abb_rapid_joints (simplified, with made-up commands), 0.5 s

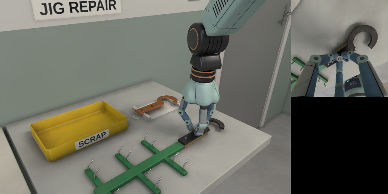R joints 13 15 110 4 44 135, 418 -97 855, 0 0 -100, -86 -51 0, 14, tips 0 -14 146, 13 7 146, -14 8 146. Torso joints 164. Base. Camera 26 314 1225, 76 -47 -45, -52 -85 0
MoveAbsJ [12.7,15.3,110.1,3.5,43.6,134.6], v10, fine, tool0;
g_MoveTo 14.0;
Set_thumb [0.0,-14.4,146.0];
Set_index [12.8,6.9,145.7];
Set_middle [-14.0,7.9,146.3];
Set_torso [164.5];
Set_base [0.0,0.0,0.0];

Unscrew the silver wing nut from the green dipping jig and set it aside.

MoveAbsJ [12.8,15.3,110.1,3.6,43.6,109.3], v10, fine, tool0;
g_MoveTo 0.0;
Set_thumb [0.0,-10.9,144.7];
Set_index [8.8,5.0,143.7];
Set_middle [-7.9,4.6,143.3];
Set_base [-0.1,0.0,0.0];
